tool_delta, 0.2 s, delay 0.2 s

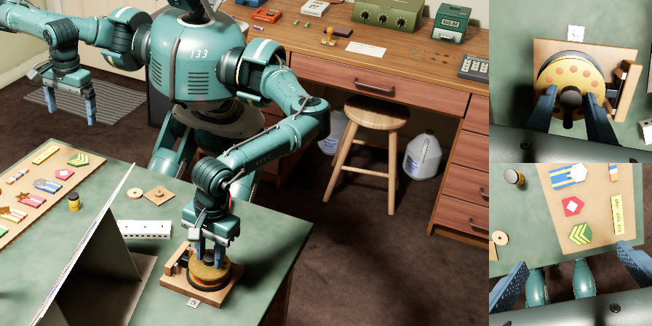R -389 746 1249, 0 100 0, -90 0 43, 110. L -28 856 877, 0 100 0, -85 0 52, 34. Base. Camera 1707, 3 57 82, 100 -5 0

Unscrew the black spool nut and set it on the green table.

R500500500 L500500500500500500485 B500500500
